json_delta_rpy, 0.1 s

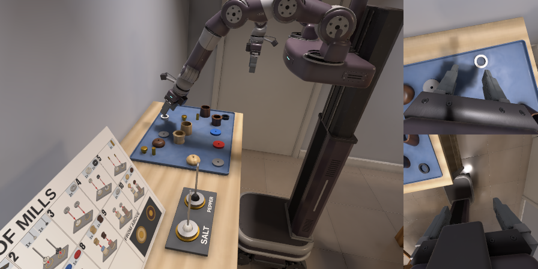R 266 -212 1064, 0 0 -100, 0 -100 0, 94. L 621 100 917, 45 -19 -87, -39 -92 0, 53. Base. Camera 347 1103 1431, 9 -85 -52, -98 -16 8

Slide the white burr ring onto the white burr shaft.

{"left": {"position": {"x": 8.2, "y": -11.6, "z": -0.5}}}
